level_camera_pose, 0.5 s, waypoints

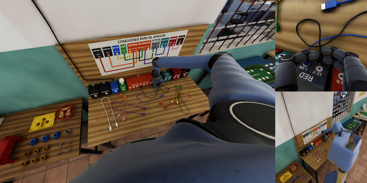R 242 851 693, 27 95 15, -90 31 -30, 6, tips 0 -18 158, 15 8 161, -15 15 160. Base. Head -20 54. Camera 885, 0 81 58, 100 0 0
R561713423527595515410531470006t500500500i500500500m500500500 B500500500 E500500

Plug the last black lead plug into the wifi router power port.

R559713427525595518410530469000t500508496i500493496m500493496
